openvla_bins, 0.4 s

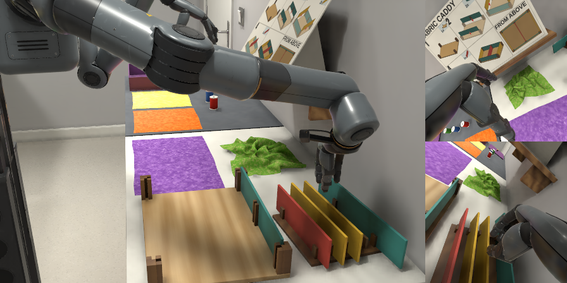R 252 90 999, -2 91 42, 8 -42 91, 17, tips 17 30 124, 25 64 125, 6 63 125, -14 64 121. L -54 -282 1286, 0 92 38, -96 10 -25, 96, tips 17 13 122, 29 -106 123, 6 -107 125, -18 -107 121. Base. Camera 1416, 0 -92 -38

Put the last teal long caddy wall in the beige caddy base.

159 138 123 128 226 168 46 128 128 128 128 128 128 128 128 128 128 128 128 128 128 128 128 128 128 255 128 128 128 128 128 128 128 128 128 128 128 128 128 128 128
